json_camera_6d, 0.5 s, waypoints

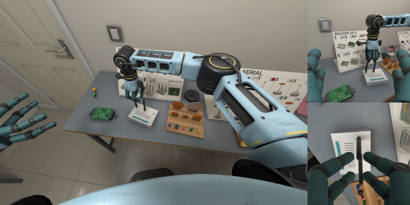R -88 -28 580, 7 61 79, 46 -72 52, 13, tips 18 -15 131, 19 15 131, -19 14 131, -19 -14 131. L -339 23 321, 59 -61 52, 80 44 -40, 112, tips 19 66 131, 19 -66 131, -19 -66 131, -19 66 131. Base. Camera 1456, 0 -58 -81
{"right": {"position": [-0.088, -0.028, 0.580], "rotation": [-0.885, -0.331, 0.329, 0.462, -0.722, 0.515], "gripper": 0.013, "thumb": [0.018, -0.015, 0.131], "index": [0.019, 0.015, 0.131], "middle": [-0.019, 0.014, 0.131], "ring": [-0.019, -0.014, 0.131]}, "left": {"position": [-0.339, 0.023, 0.321], "rotation": [-0.011, -0.658, -0.753, 0.804, 0.442, -0.398], "gripper": 0.112, "thumb": [0.019, 0.066, 0.131], "index": [0.019, -0.066, 0.131], "middle": [-0.019, -0.066, 0.131], "ring": [-0.019, 0.066, 0.131]}, "base": [0.000, 0.000, 0.000]}

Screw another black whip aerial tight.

{"right": {"position": [-0.091, -0.045, 0.593], "rotation": [-0.695, 0.627, -0.353, -0.717, -0.566, 0.406], "gripper": 0.013, "thumb": [0.018, -0.014, 0.131], "index": [0.019, 0.015, 0.131], "middle": [-0.019, 0.014, 0.131], "ring": [-0.019, -0.013, 0.131]}, "left": {"position": [-0.339, 0.023, 0.321], "rotation": [-0.011, -0.657, -0.754, 0.804, 0.443, -0.398], "gripper": 0.112, "thumb": [0.019, 0.066, 0.131], "index": [0.019, -0.066, 0.131], "middle": [-0.019, -0.066, 0.131], "ring": [-0.019, 0.066, 0.131]}, "base": [0.000, 0.000, 0.000]}
